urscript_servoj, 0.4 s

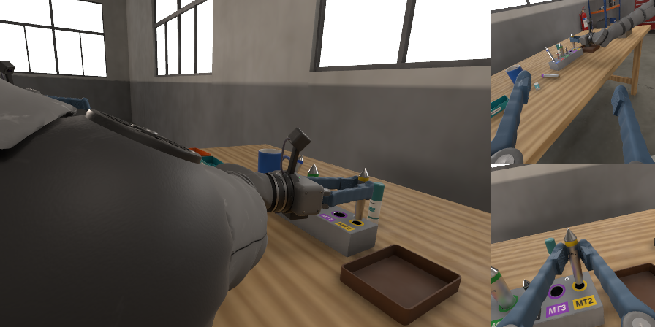R joints 64 32 -89 85 -3 -77 -53, 787 -213 120, 98 -18 -5, -18 -98 0, 17. L joints -35 34 48 131 -80 76 -101, 352 332 203, 62 -77 -13, -75 -55 -37, 124. Camera 325 -519 286, 54 80 -25, 83 -55 5
servoj([1.1256, 0.5649, -1.5564, 1.4774, -0.0440, -1.3506, -0.9322]) # right
rq_move(220) # right
servoj([-0.6033, 0.5849, 0.8361, 2.2862, -1.4041, 1.3307, -1.7674]) # left
rq_move(0) # left

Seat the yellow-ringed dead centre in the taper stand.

servoj([1.1285, 0.5578, -1.5821, 1.4600, -0.0386, -1.3464, -0.9070]) # right
rq_move(255) # right
